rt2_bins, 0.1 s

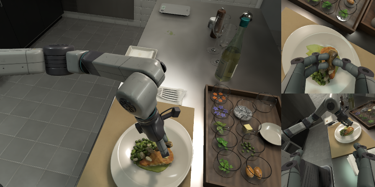R 581 -33 285, -15 86 -49, 92 -5 -38, 126, tips 0 -75 146, 12 74 147, -12 74 147. L 727 291 99, 35 10 -93, 42 -90 6, 7, tips 0 18 130, 12 -6 132, -12 -6 132. Camera 719 -66 660, -13 70 -70, 98 22 3

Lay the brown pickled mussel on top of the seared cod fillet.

0 128 128 128 128 128 128 0 128 128 128 128 128 128 128 128 128 129 128 125 128 128 127 254 128 128 128 128 128 128 128 128 128
